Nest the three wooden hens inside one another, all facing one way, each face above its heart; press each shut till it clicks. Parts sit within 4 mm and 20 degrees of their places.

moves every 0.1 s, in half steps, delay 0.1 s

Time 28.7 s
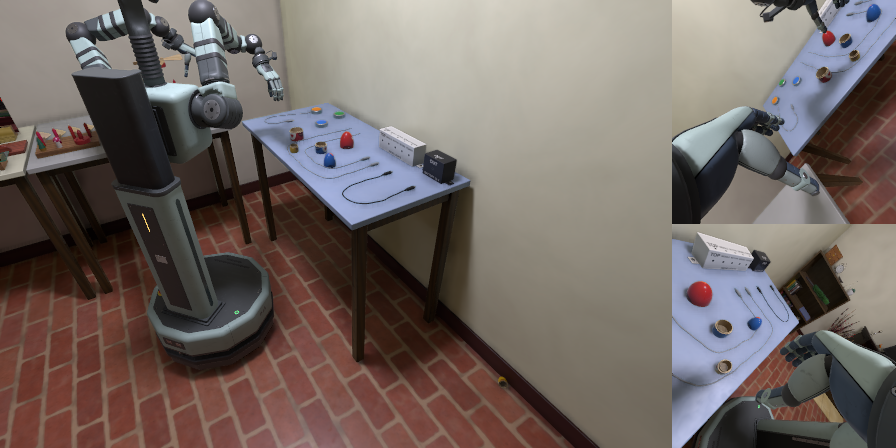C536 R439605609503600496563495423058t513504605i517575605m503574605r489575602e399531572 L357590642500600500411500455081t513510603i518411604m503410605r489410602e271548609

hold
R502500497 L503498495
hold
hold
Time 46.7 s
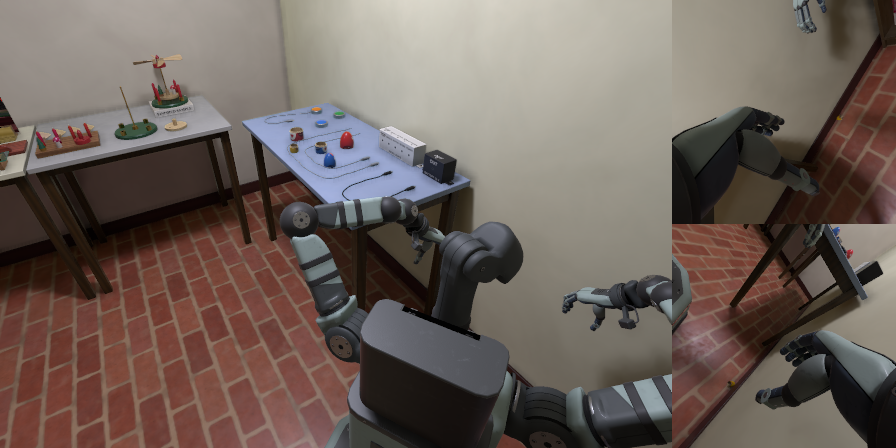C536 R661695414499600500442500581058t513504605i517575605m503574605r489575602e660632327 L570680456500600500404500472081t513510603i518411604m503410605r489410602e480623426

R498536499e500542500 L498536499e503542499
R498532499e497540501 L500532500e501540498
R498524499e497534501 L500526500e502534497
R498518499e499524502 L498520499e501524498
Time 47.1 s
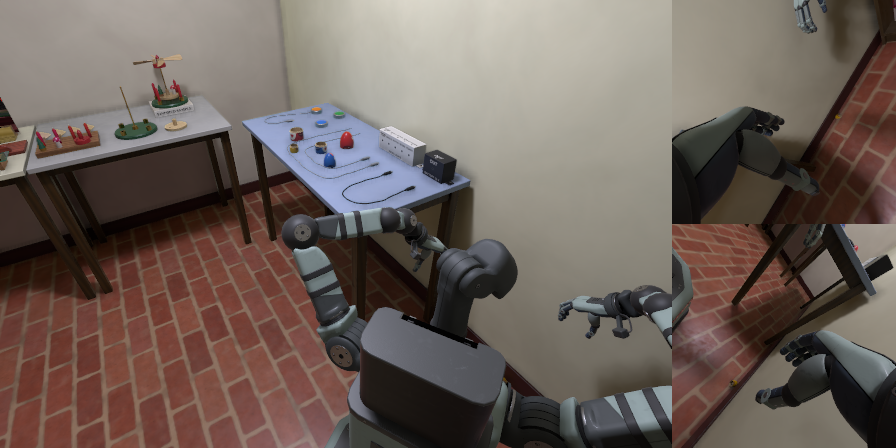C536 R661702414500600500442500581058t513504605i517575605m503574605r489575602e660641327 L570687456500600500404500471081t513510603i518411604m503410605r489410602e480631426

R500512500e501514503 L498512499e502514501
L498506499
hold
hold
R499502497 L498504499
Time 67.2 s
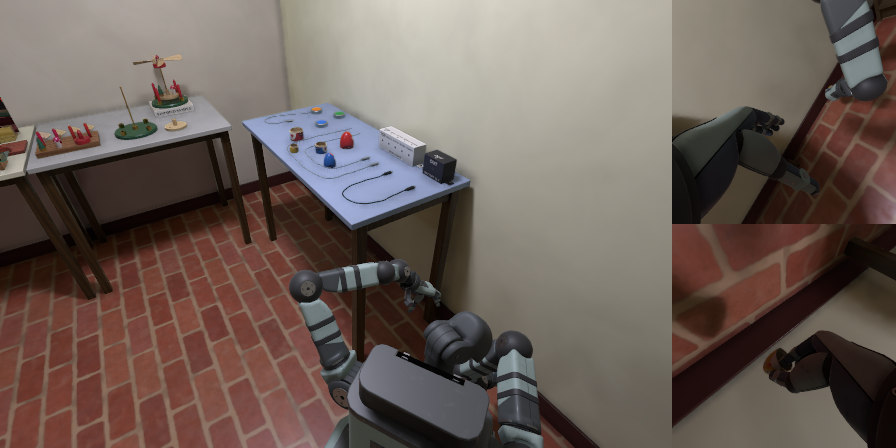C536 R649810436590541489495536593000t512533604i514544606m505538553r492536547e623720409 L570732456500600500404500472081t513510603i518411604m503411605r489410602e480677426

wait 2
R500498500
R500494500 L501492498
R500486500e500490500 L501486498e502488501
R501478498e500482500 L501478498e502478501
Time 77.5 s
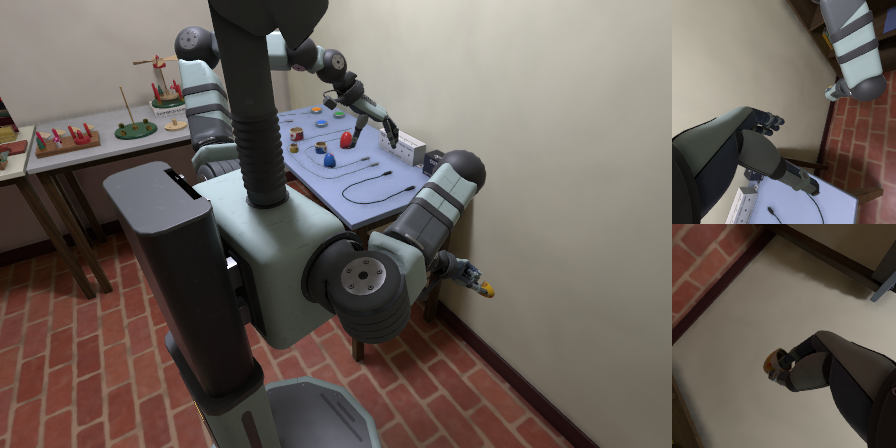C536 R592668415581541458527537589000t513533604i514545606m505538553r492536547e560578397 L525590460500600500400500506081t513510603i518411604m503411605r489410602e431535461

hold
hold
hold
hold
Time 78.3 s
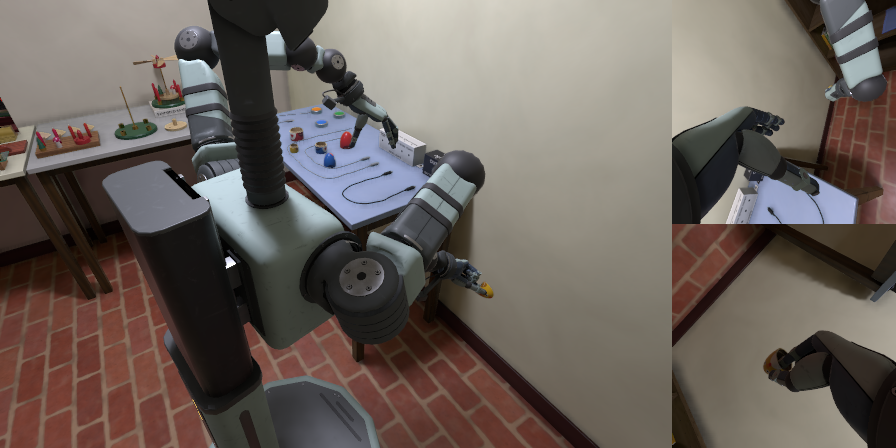C536 R592668414581541458527537589000t513533604i514545606m505538553r492536547e559578397 L525590460500600500400500506081t513510603i518411604m503410605r489410602e430535462

R498486503500510514500e498464492 Lt500496501i500504501m500505500r500505500
R496480507502516523500e509454479 Lt500492501i500508501m500508500r500508500
R495476508502520530500 Lt500492501i500510501m500510500r500510500
R496474509503522533500 Lt500494500i500506500m500510500r500510500
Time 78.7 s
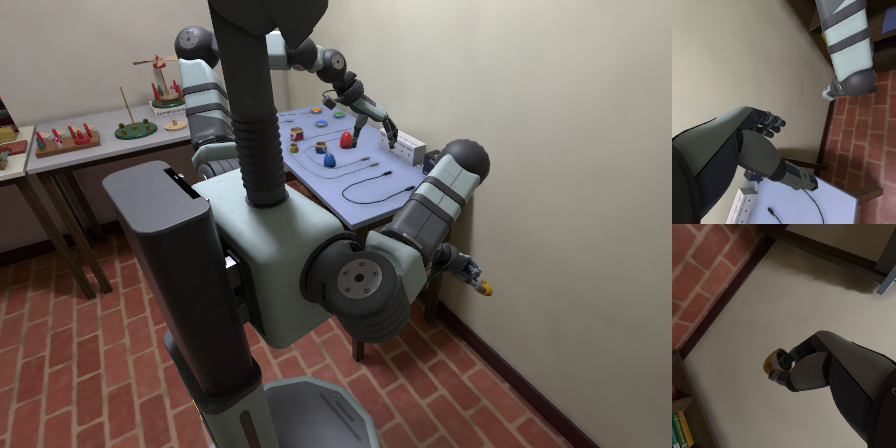C536 R591666416572550452530540587000t513533604i514545606m505538553r492536547e559572395 L525590460500600500400500506075t513505604i518417605m503416605r490416602e430535462

R496474509502522534500 Lt500495500i500504500m500505500r500505500
R496474509502522534500 Lt500495500i500504500m500504500r500504500
R496474509501522532500 Li500502500m500501500
R496474509501522532500 Lt500488500i500507500m500504500
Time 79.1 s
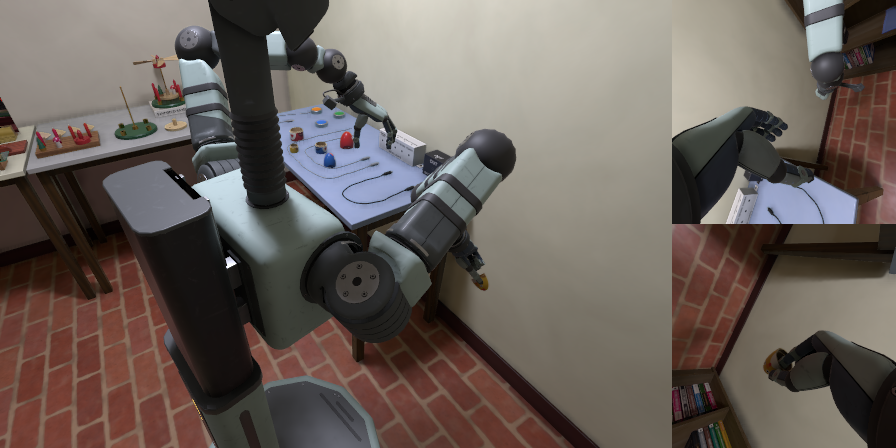C536 R589661418549566443533546582000t513533604i514545606m505538553r492536547e564564387 L525590460500600500400500506061t513498604i518424606m503424605r490424602e430535462

R496476509503522533500 Lt500498500i500501500m500501500
R499476509503522533500 Lt500493500i500504500m500503500
R499476509501522532500 Lt500504500i500498500m500499500
R497476508500522533500
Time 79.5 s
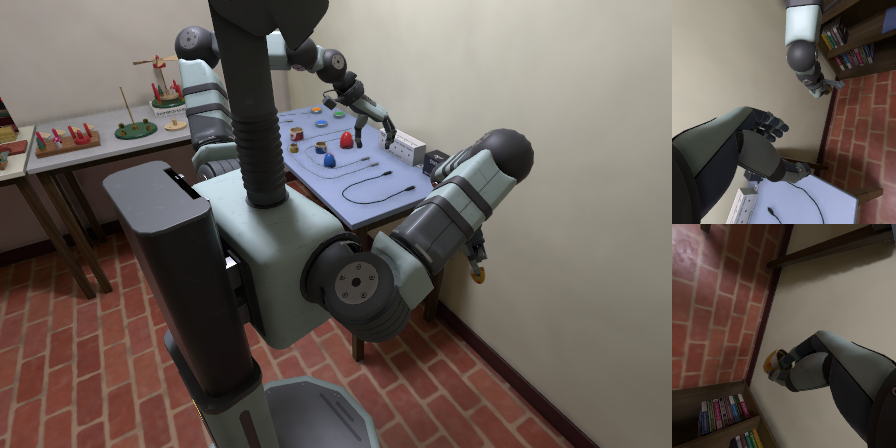C536 R588656420523575438534554577000t513533604i514545606m505538553r492536547e568562381 L525590460500600500400500506052t513492605i518428606m504427605r490425602e430535462

R497476508500522533500
R497476508503522533500
R498478506501522532500
R497478505501522532500
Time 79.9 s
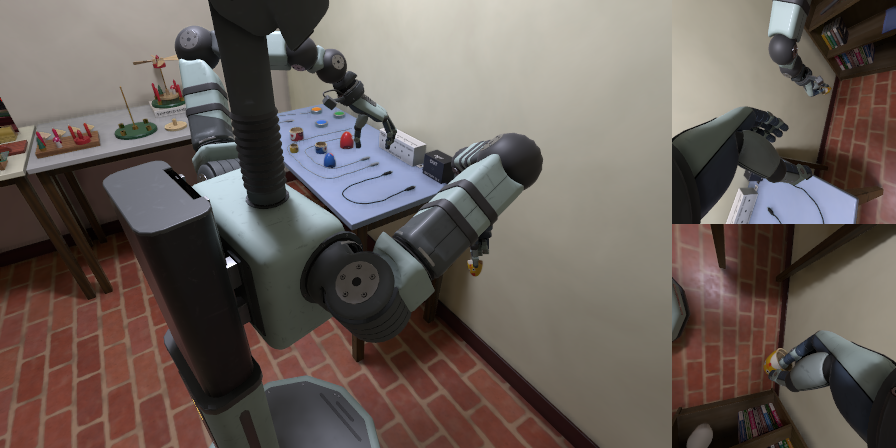C536 R587652422495578437532561572000t513533604i514545606m505538553r492536547e571563379 L525590460500600500400500506057t513495605i518426606m503425605r490425602e429535462

R496478507501522532500
R497478508503522533500t501509497i501493497
R497478508503522533500
R497480505501520532500
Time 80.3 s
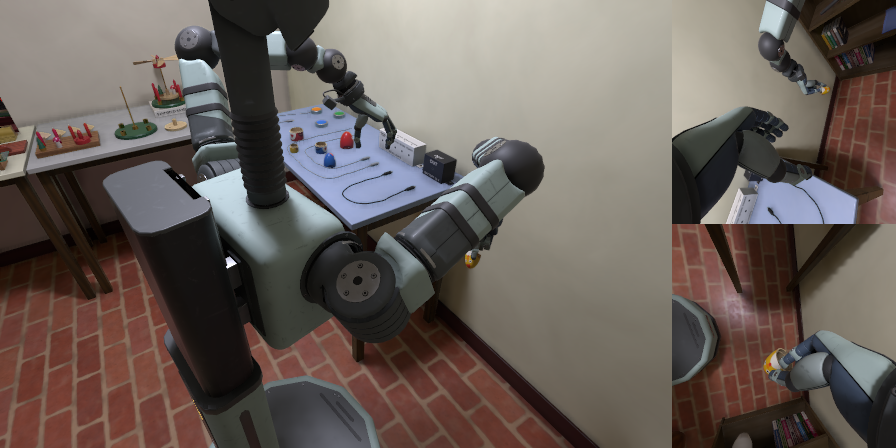C536 R585647424467574441528567568000t513533604i514545606m505538553r492536547e572566379 L525590460500600500400500506057t513496605i518426606m503425605r490425602e429535462

R496478507501520532500
R496480507501522532500
R494480506501522532500
R495480504501522532500
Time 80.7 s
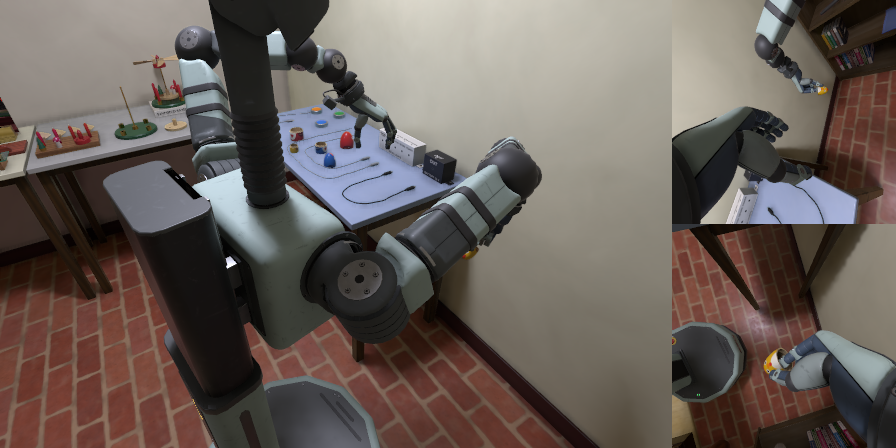C536 R584643426442563449522573565000t512534604i514545605m505538553r492536547e572570381 L525590460500600500400500506057t513496605i518426606m503425605r490425602e429535462

R495480504500522533500 L499500497
R495480504500522533500 L507502493496494495500e505510515
R492480505501520532500 L517508489493488488500e506520528
R492482505503522533500 L526512486491480485500e509526534
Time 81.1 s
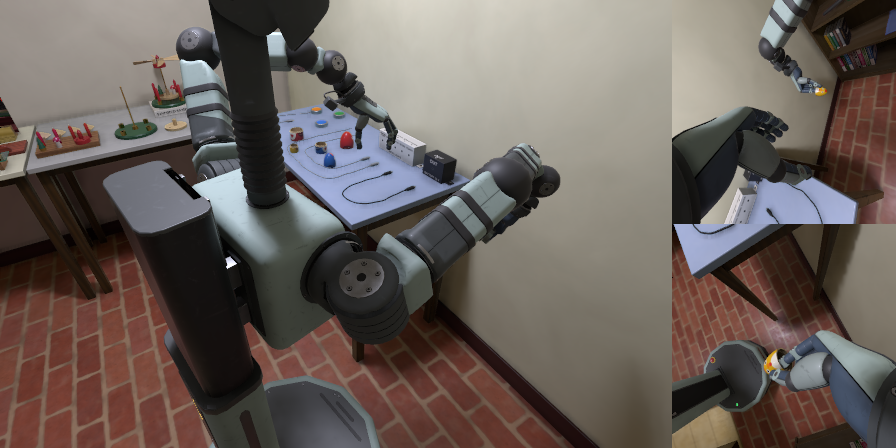C536 R583638428422547460514577562000t512534604i514545605m505538553r492536547e572575383 L526591459502600498400502503057t513496605i518426606m503425605r490425602e430536463

R492482505503522533500 L531516482489476481500e513528535
R493482503502522534500 L535518480485474479500e517528533
R493480503501522532500 L535518480486474477500e519524529
R492482505501522532500 L535518480486474477500e525516521
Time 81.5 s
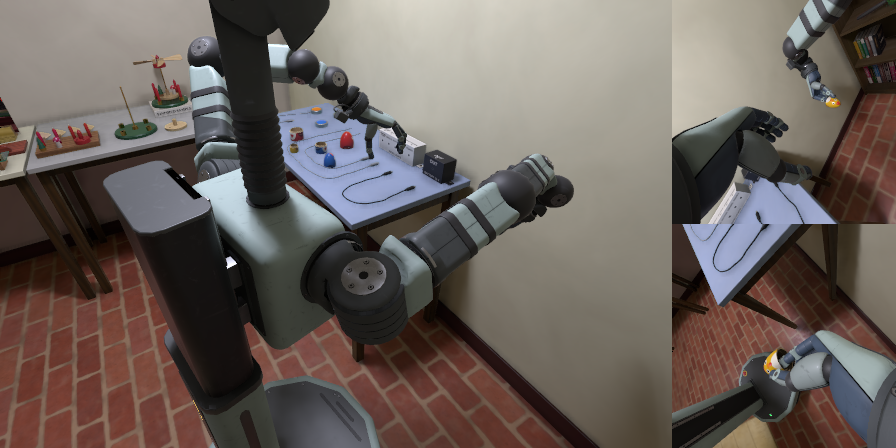C536 R581634430407527474505579562000t512534604i514545605m505538553r492536547e575580382 L533594456517598491402515486057t513496605i518426606m503425605r490425602e432541469

R492482505501522532500 L533516479486474477500
R491482503502522534500 L533518479485476479500
R491482503502522534500e517524478 L535518480485476479500
R490482505500522533500e521520468 L535520480485474479500
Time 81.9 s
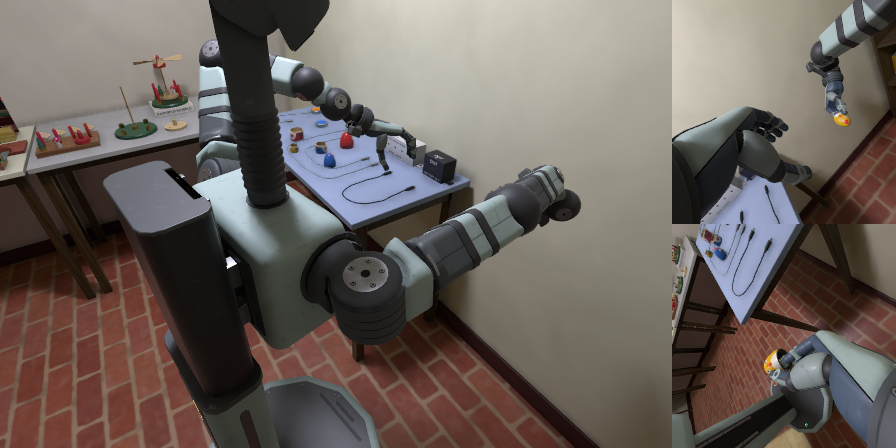C536 R580629432401504489497578562000t512534604i514545605m505538553r492536547e577585379 L541598452534593486410528466057t513496605i518426606m503425605r490425602e437543472

R490482505501522532500 L536520478486474477500
R491482503501522532500e517528473 L534518477488474478500
R488482504501522532500e518532469 L533518479486474477500
R488482504501522532500e516538468 L535518480485474479500
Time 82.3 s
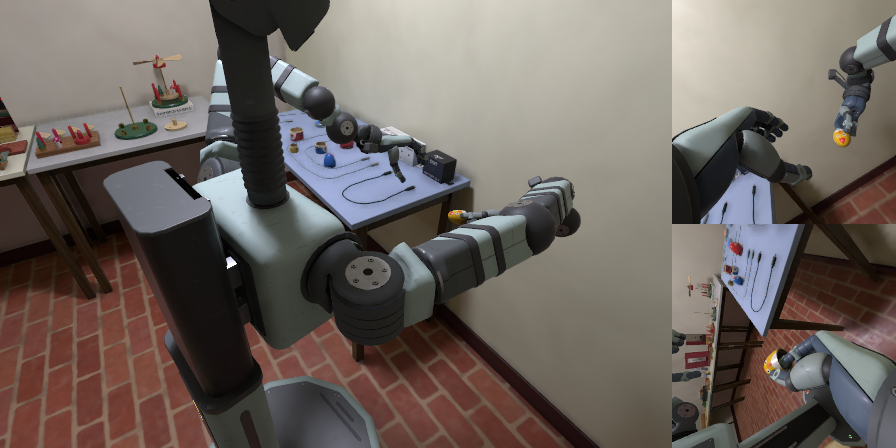C536 R578625434402481505488576564000t512534604i514545605m505538553r492536547e581589373 L549602447551585485424537447058t513496605i518426606m503425605r490425602e448540470

R487482506501522532500e513548468 L533518479487474480500
R487486506501518527500e514558459 L529516481489478481500
R488486504502514523500e512564448 L524514482489482483500
R488484504501514520500e508572448 L520512487490484486500
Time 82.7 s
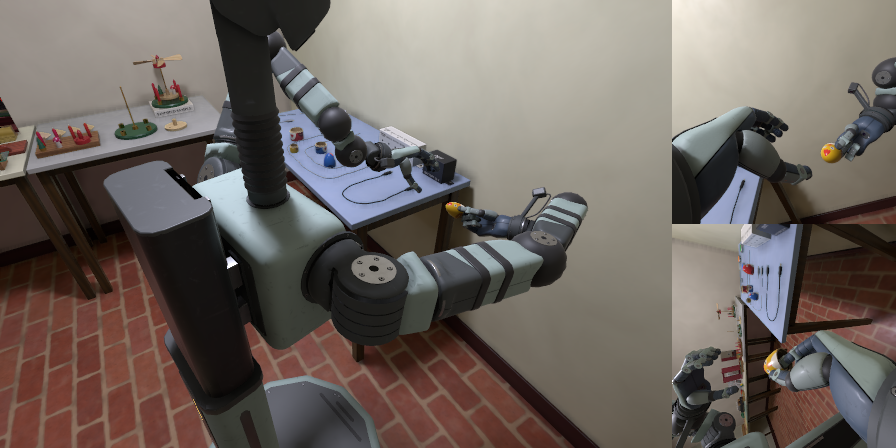C536 R577621436410461518482573566000t512534604i514545605m505538553r492536547e585599365 L556605444565575487439541432058t513496605i518426606m503425605r490425602e465536462

R488484504502514518500e501570462 L518510488492484487500
R491484503501512517500e494560470 L517510489493484488500
R496488502502508511500 L511506490495490492500
R497492501 L503502495498496496500
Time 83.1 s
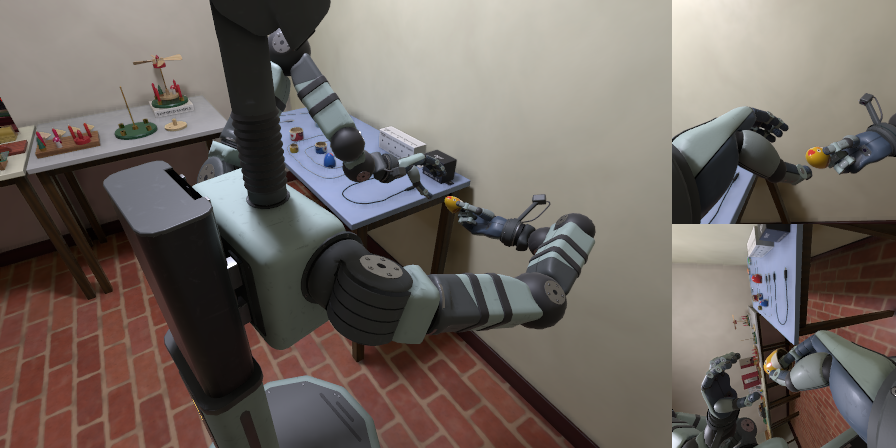C536 R576619437417450525478570568000t512534604i514545605m505538553r492536547e585613356 L561608441572569491450542424058t513496605i518426606m503425605r490425602e479535451

hold
R493496503500500500500
hold
hold
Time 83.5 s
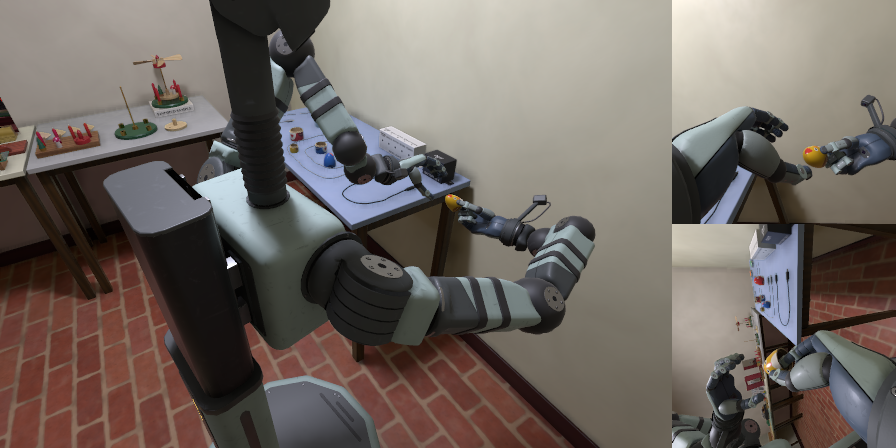C536 R576618437418449526478569569000t512534604i514545605m505538553r492536547e585615355 L561608441573568491451542423058t513496605i518426606m503425605r490425602e481535448

hold
hold
R494498498 L494498501
R491496499
L494498501
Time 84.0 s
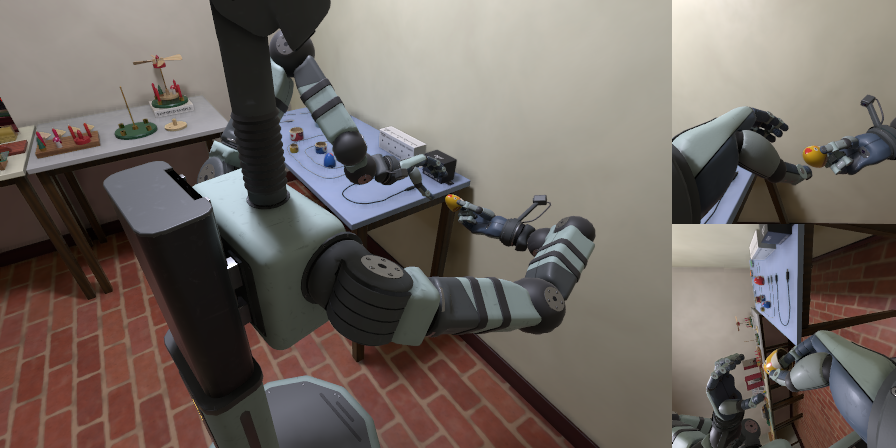C536 R576618437418449526478569569000t512534604i514545605m505538553r492536547e585615355 L561608441573568491451542423058t513496605i518426606m503425605r490425602e481535449

hold
hold
hold
L506510499t500497500i500502500m500503500r500503500
L516522498i500501500m500501500r500504500
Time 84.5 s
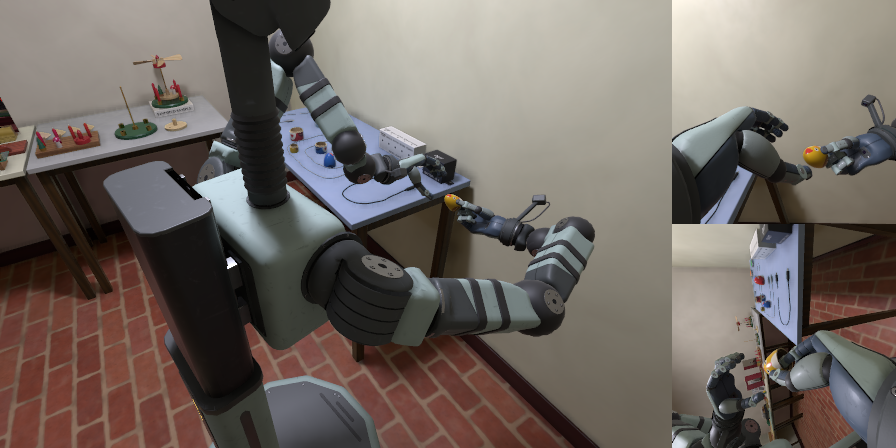C536 R576618437418449526478569569000t512534604i514545605m505538553r492536547e585616354 L561608441573568491451542423058t513496605i518426606m503425605r490425602e481535449

L525532497t500486499i500507500m500504500
L528534497t500499500i500502500m500502500
L527530496t500494500i500503500m500503500
R494498498 L524526496t500505500i500499500m500501500
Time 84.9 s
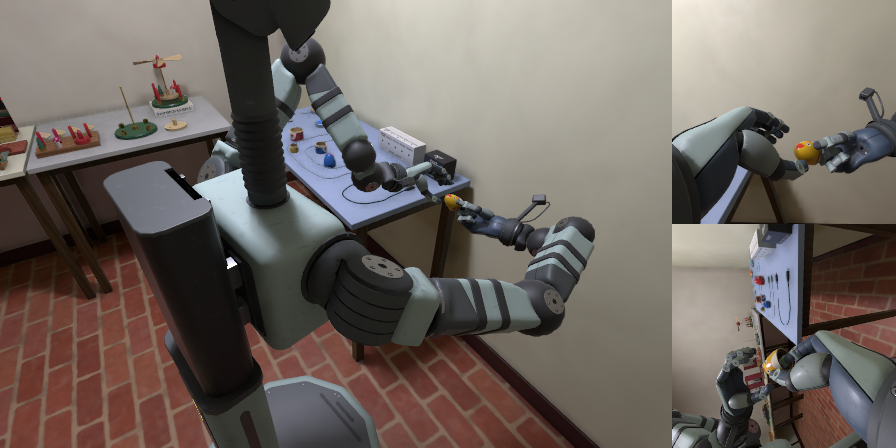C536 R576618437418449526478569569000t512534604i514545605m505538553r492536547e585616354 L566613441573568491451542423045t513487604i518430606m504428605r490429602e488540448

L518520498t500503500
L511512498
L504506498
hold
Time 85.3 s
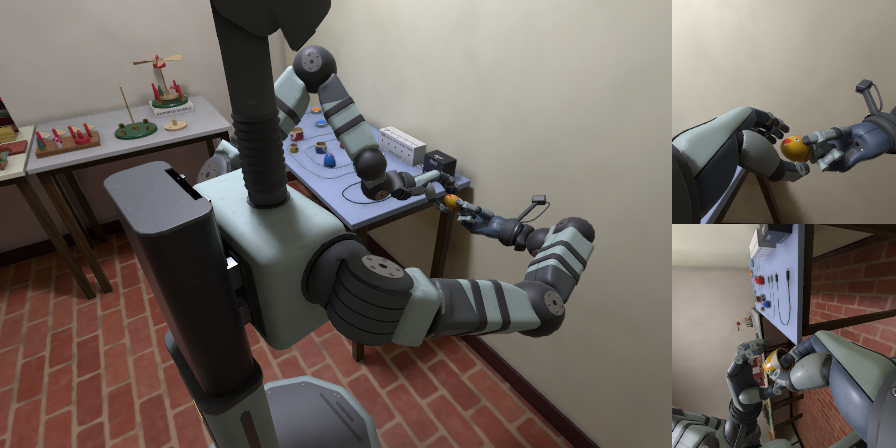C536 R575618437418449526478569569000t512534604i514545605m505538553r492536547e584616354 L571618440573568491451542423049t513491605i518429606m504429605r490429602e492543448

hold
hold
L503500499t500497500i500503500m500504500r500503500
L507502500t500495500i500504500m500505500r500505500
L506504499i500504500m500505500r500505500
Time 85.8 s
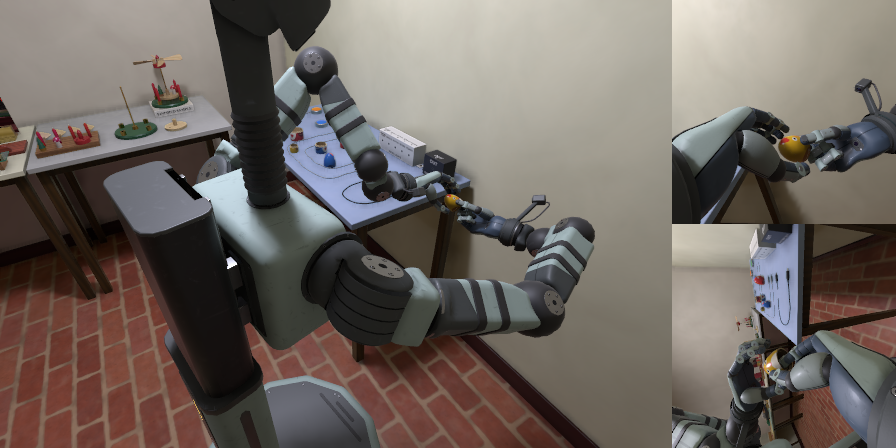C536 R575618437418449526478569569000t512534604i514545605m505538553r492536547e584616354 L571618440573568491451542423049t513491605i518430606m504430605r490429602e493544448

Lt500496500i500505500m500505500r500505500
Lt500496500i500505500m500505500r500505500
Lt500496500i500505500m500505500r500505500
Lt500496500i500506500m500505500r500505500
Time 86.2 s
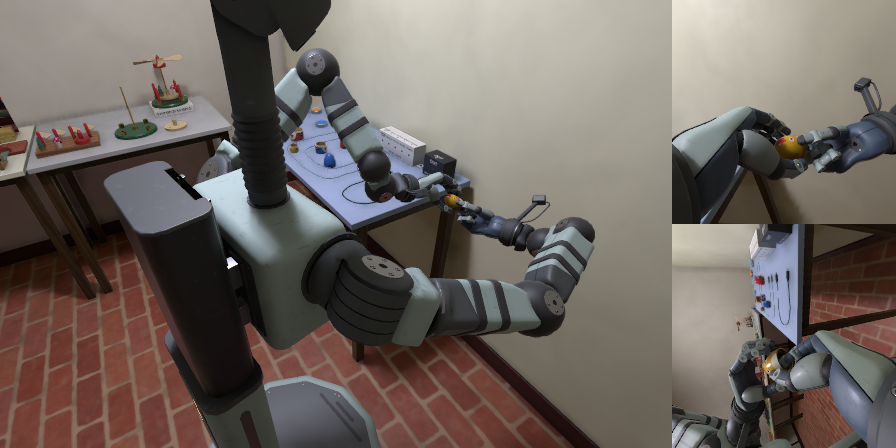C536 R575618437418449526478569569000t512534604i514545605m505538553r492536547e584616354 L572619440573568491451542423037t513486605i518436606m504437605r490436602e494545448

Lt500496500i500506500m500505500r500505500
Lt500495500i500506500m500505500r500505500
Lt500499500i500502500m500501500r500506500
Lt500494499i500503499m500501499r500505500
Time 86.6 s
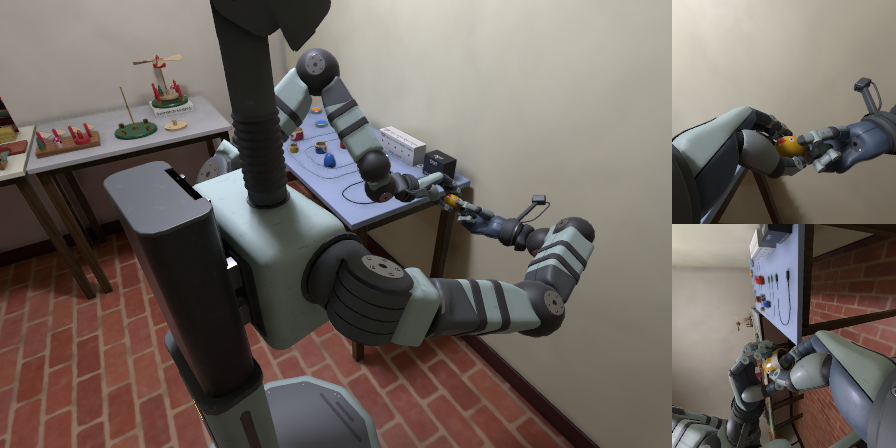C536 R575618437418449526478569569000t512534604i514545605m505538553r492536547e584616354 L572619440573568491451542423029t513483605i518441606m504441606r490442602e494545448

Lt500489497i500505498m500502498
Lt501487497i500507498m500503498
Lt501489498m500504499
Rt501506498i501494498 Lt501489498i500508498m500505499r500501500
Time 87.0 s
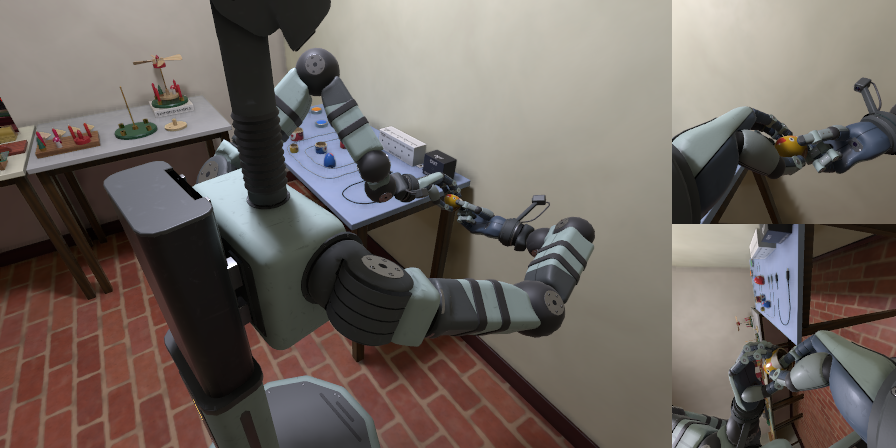C536 R575618437418449526478569569000t512534604i514545605m505538553r492536547e584616354 L572619440573568491451542423028t513482604i518442605m503441605r490446602e494545448

Rt500502499i500498499
Rt500499500i500501500 Lr500501500
hold
Rt500499500i500501500
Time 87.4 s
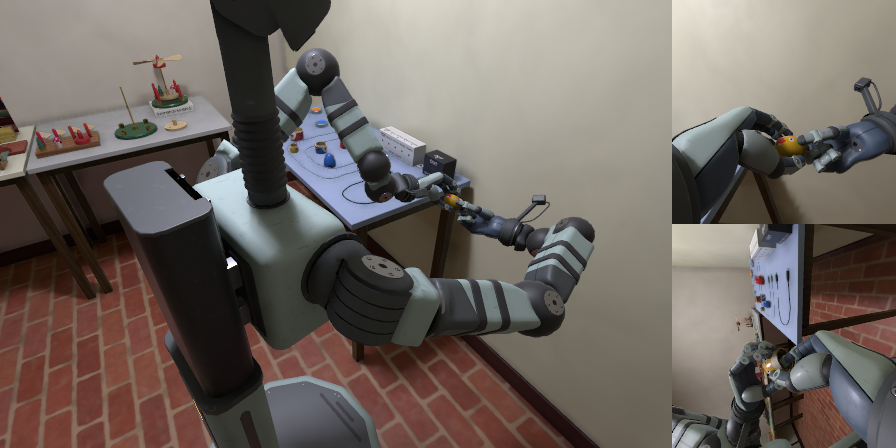C536 R575618437418449526478569569000t512533604i514546606m505538553r492536547e584616354 L572619440573568491451542423028t513482604i518442605m503441605r490447602e494545448

Rt500499500
Rt500497500i499503500
Rt500494500i499505500m500499502r500499502
Rm500499503r500498505
Rt501496500m500499506r500498506
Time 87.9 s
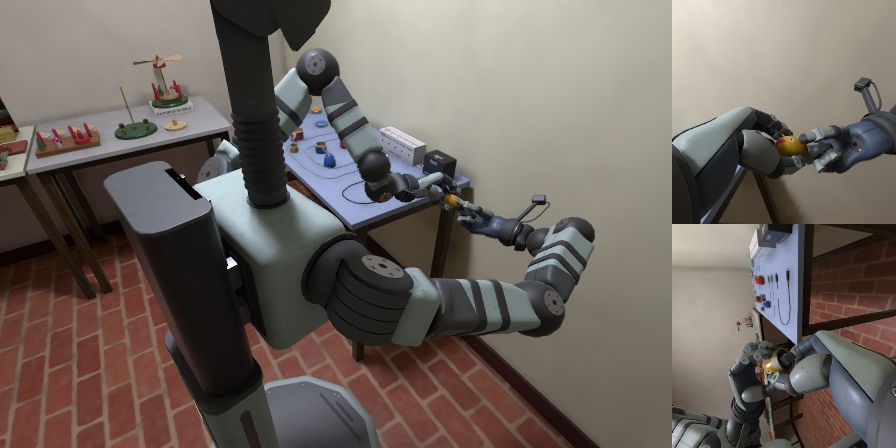C536 R575618437418449526478569569002t512529604i513550606m505538554r492535548e584616354 L572619440573568491451542423028t513482604i518442605m503441605r490448602e494545448

Rm500500503r500499505
Rm500500502r500500504
Rm500500502
hold
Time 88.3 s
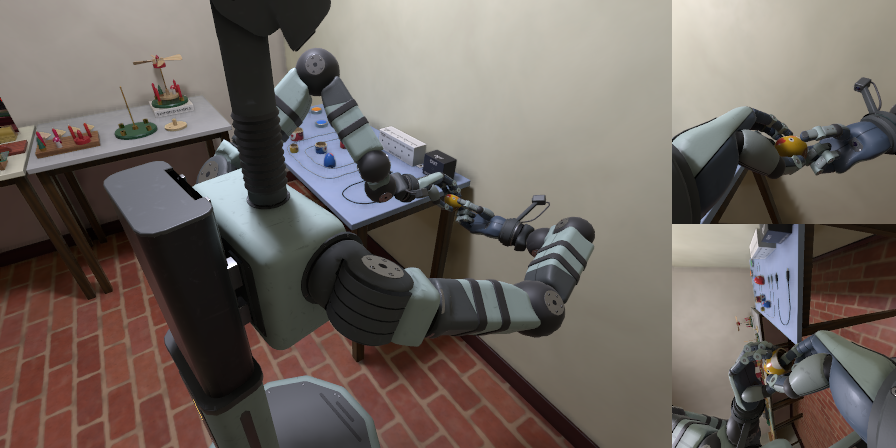C536 R575618437418449526478569569006t513526604i513552606m506537558r492534554e584616354 L572619440573568491451542423028t513482604i518442605m503441605r490448602e494545448

hold
Rm500500502
hold
Rm500500502
R497496498e504496491
Rm500500501e505494489
R498498496
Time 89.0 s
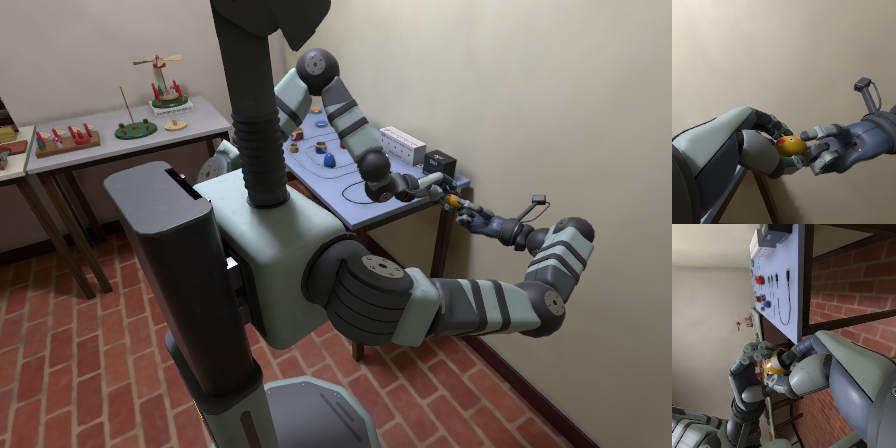C536 R575618437418449526478569569006t513526604i513552606m506537561r492534555e585616353 L572619440573568491451542423028t513482604i518442605m503441605r490448602e494545448

R501504498
R507510500
R514516500e506474506
R521520497e507470507
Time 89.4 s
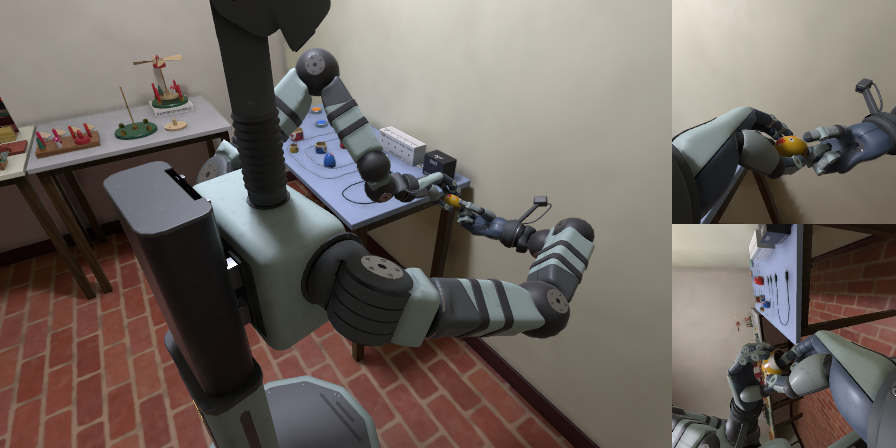C536 R577619436418449526478569569006t513526604i513552606m506537562r492534555e585614353 L572619440573568491451542423028t513482604i518442605m503441605r490448602e493545448

R529528492
R535532494
R532530495
R522524495
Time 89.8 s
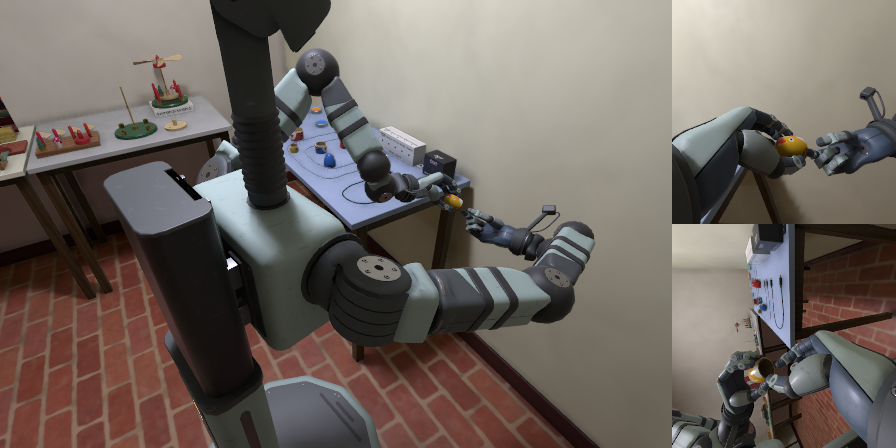C536 R583625436418449525478569569006t513526604i513552606m506537562r492534555e586608356 L572619440573568491451542423028t513482604i518442605m503441605r490448602e493545448

R509512497
hold
hold
hold
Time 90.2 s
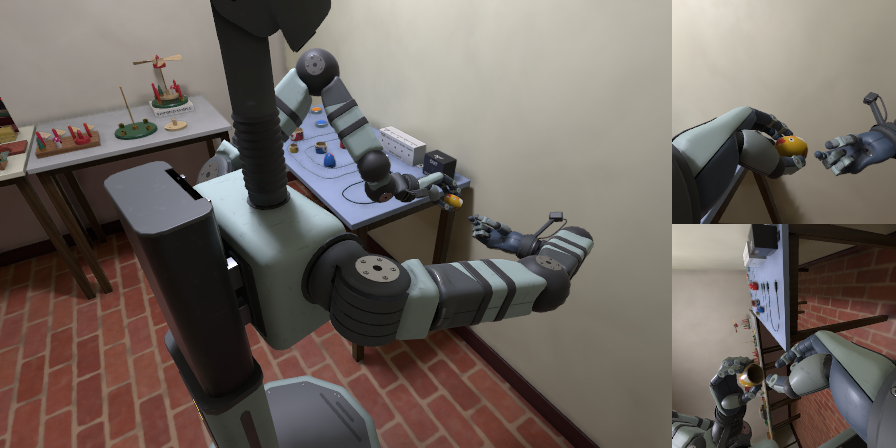C536 R587628435418449525478569569006t513526604i513552606m506537562r492534555e586607359 L572619440573568491451542423028t513482604i518442605m503441605r490448602e493545448

R501488484 L485498509498494503500
R505478467 L472496518495486508500
R508470458 L458494525491478513500
R507470459 L448492533491472518500
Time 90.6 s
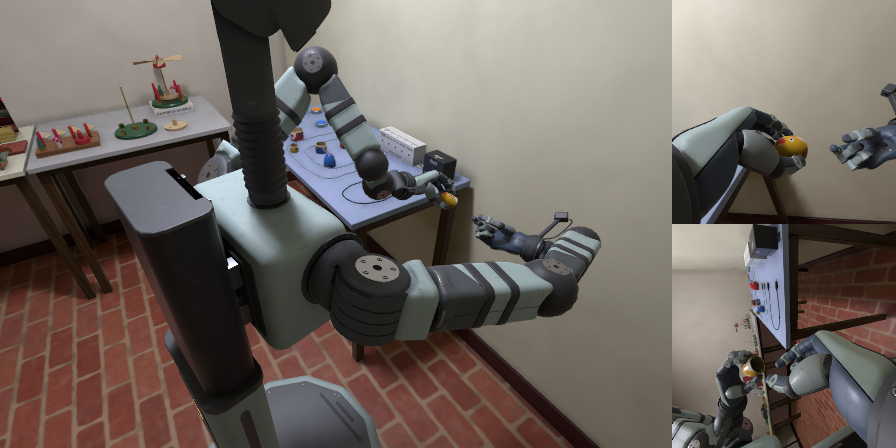C536 R588626431418449526478569569006t513526604i513552606m506537562r492534555e587606356 L569619443570571494455538419028t513482604i518442605m503441605r490448602e492544447

R507472459498502499500 L443494540489468521500
R508472462 L442494541489468521500
R508472462 L443494540489470521500
R509470461 L443494540489470521500
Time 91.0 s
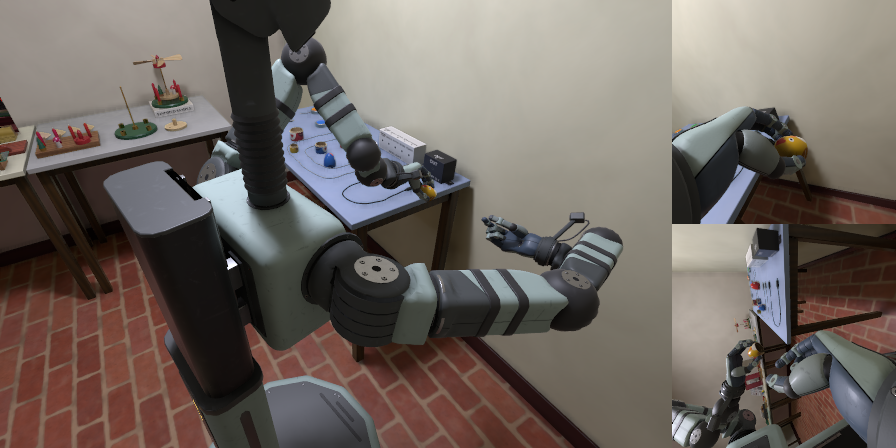C536 R591620423418449527479570568006t513526604i513552606m506537562r492534555e589603347 L558618451560580502469525408028t513482604i518442605m503441605r490448602e487539447

R507472459 L443494540489468521500e471478498
R507472459 L445492541490468522500e471476493
R507472459 L446492539490470522500e473484501
R508472462 L445494541488470523500e476492511
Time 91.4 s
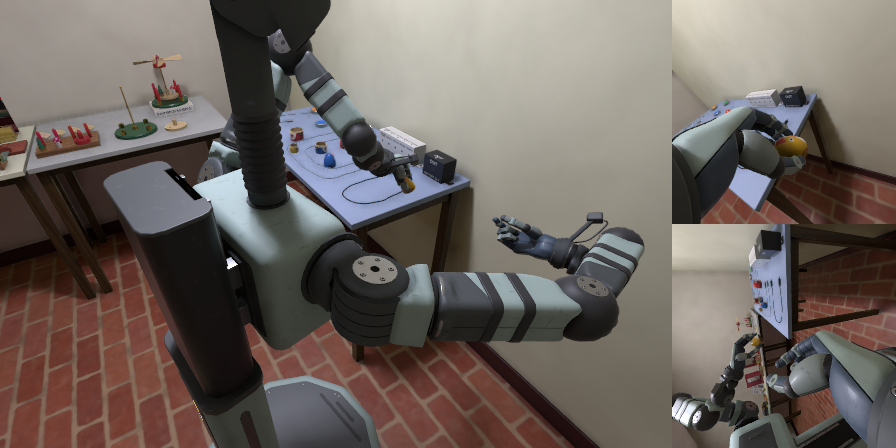C536 R593614414418449527479570568006t513526604i513552606m506537562r492534555e590600340 L546617460545589508488514402028t513482604i518442605m503441605r490448602e480534447

R508472462501502498500 L442496541488468523500e477490506
R508472462 L444496542489468521500e482486491
R507472459 L445494541489470521500e484488492
R507472459 L446492539489470521500e489496502
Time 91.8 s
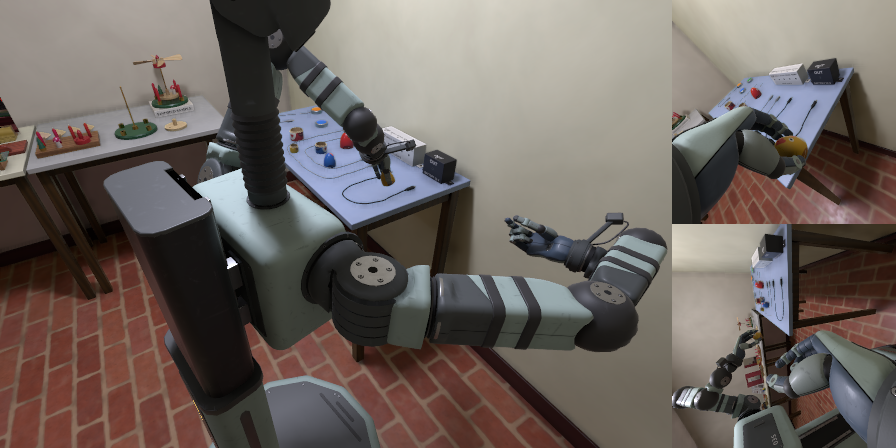C536 R595609406418450527480570569006t513526604i513552606m506537562r492534555e590596333 L534616469529595508509506401028t513482604i518442605m503441605r490448602e475531447

R506472461 L444496542489470521500
R508472462 L443496544489470521500e500500500
R508472462 L443496544489468521500e504496491
R509472461 L448494540491470521500t502488498i498507499e508500491
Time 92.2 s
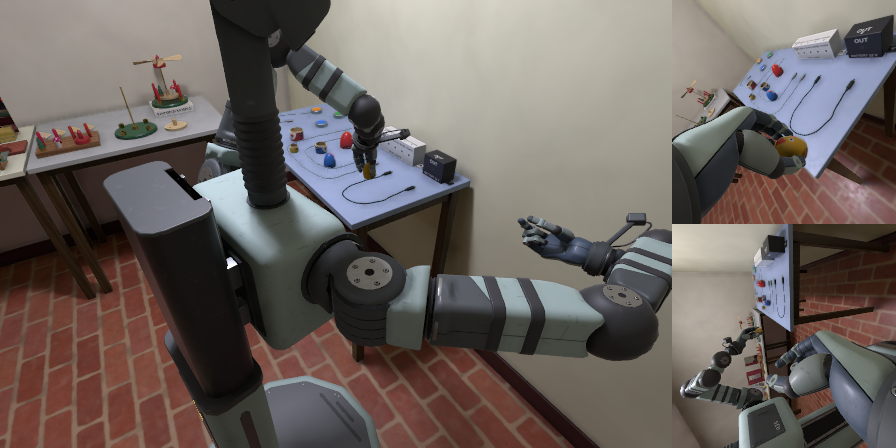C536 R598603398418450527481570569006t513526604i513552606m506537562r492534555e590590326 L523616478512599504530500405028t513482604i518442605m503441605r490448602e472530448

R509472461500502500500 L458496532492476516500e514502490
R507474464 L469498523494484513500e514500485
R504482476 L481498514e510498488
L492498505
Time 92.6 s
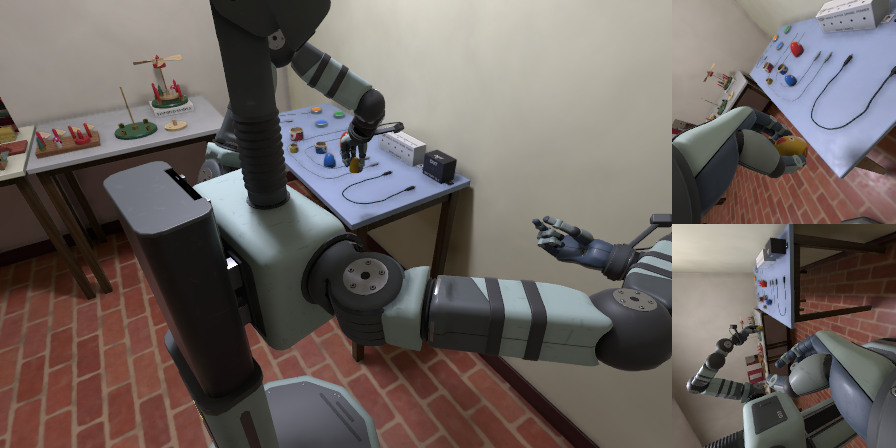C536 R600598390418450528481570569006t513526604i513552606m506537562r492534555e588586320 L515615483500600500545500411028t514482605i517441606m503441605r490448602e474530445

L497500501500498500500
hold
Lt499489497i500508498
hold
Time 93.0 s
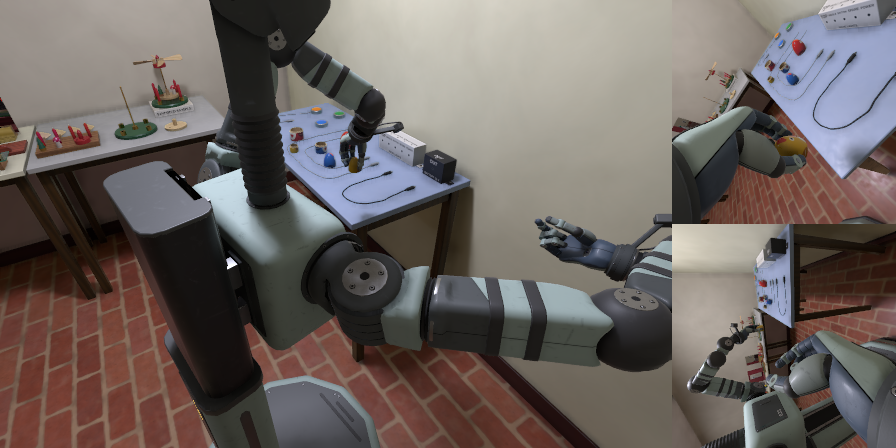C536 R600598390418450528481570569006t513526604i513552606m506537562r492534555e588585320 L514615484500600500546500411028t514482605i516441606m503441605r490448602e474530445

hold
B500502500
B501507499
B503516497
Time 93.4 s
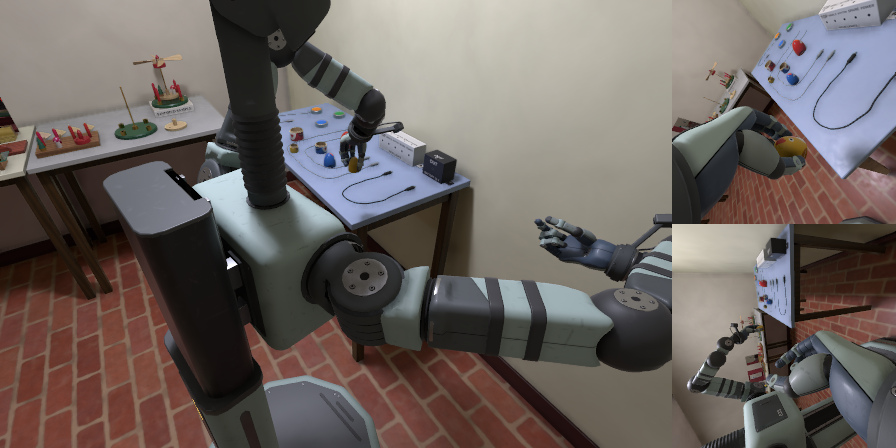C536 R600598390418450528481570569006t513526604i513552606m506537562r492534555e588585320 L514615484500600500546500411028t513482604i517442605m503441605r490448602e474530445

B504524495
B506533494
L493500503 B507540492
B508547491
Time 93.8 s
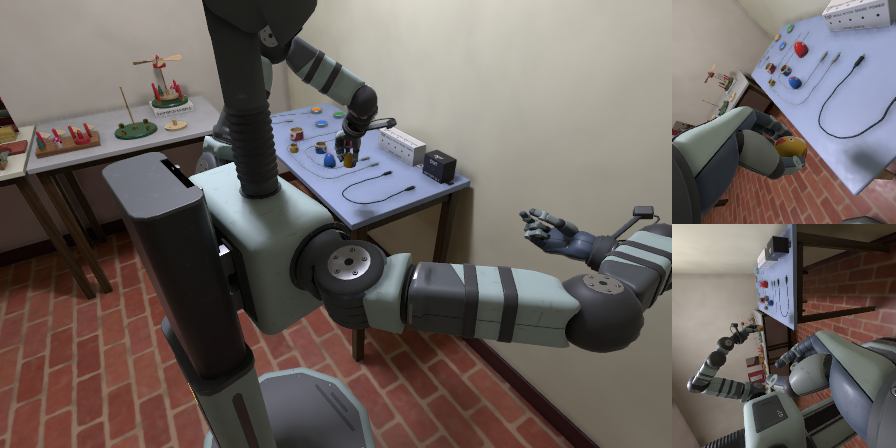C536 R594598398419450529482570569006t513526604i513552606m506537562r492534555e582585326 L510615493500600500544500410028t513482604i517442605m503441605r490448602e470530453

B509554490
B510559489
B511563488
B512567487
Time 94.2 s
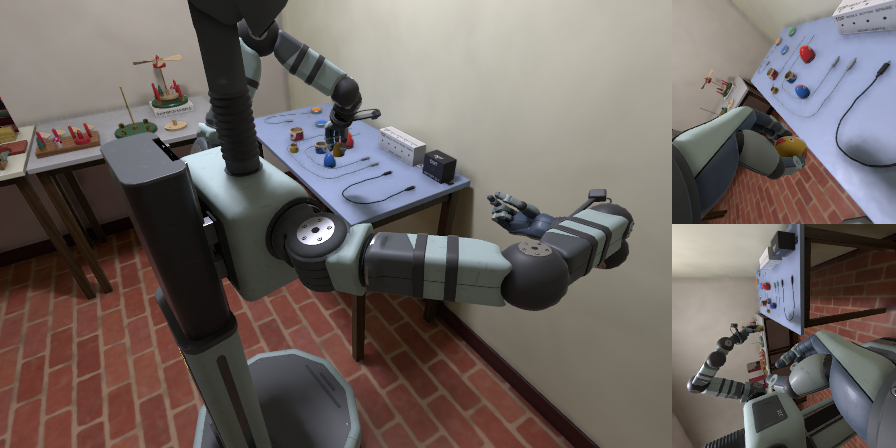C536 R583598414419450532484570570006t513526604i513552606m506537562r492534555e569585342 L501615511500600500541500409028t513482604i517442605m503441605r490448602e461529471

B513570486
B513572486
B513573486
B513573486
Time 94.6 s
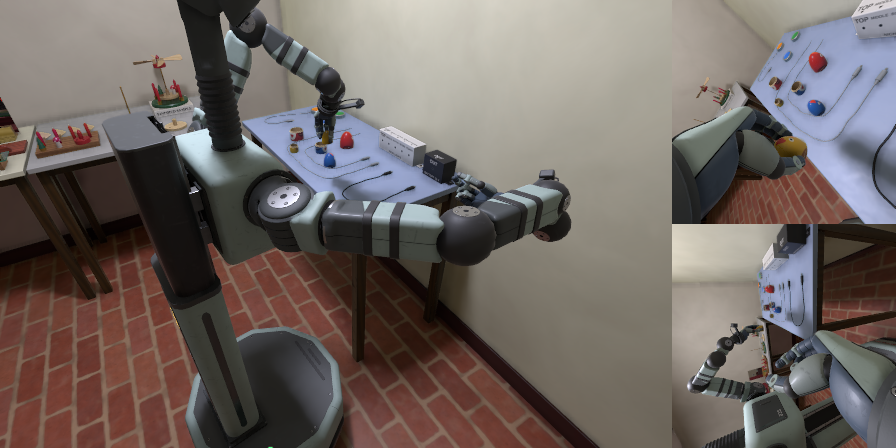C536 R569598435421450535487570570006t513526604i513552606m506537562r492534555e553585363 L492615536500600500538500407028t513482604i517442605m503441605r490448602e450530497

R494498501 B512570486
B512568487
B511564488
B511561488
